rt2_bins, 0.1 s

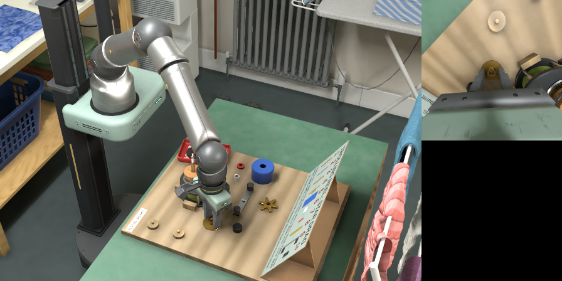R 560 -342 37, 0 0 -100, -86 52 0, 32. Camera 992 -1269 1190, -32 69 -65, 91 42 -1

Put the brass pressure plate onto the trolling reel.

0 128 128 127 128 128 128 180
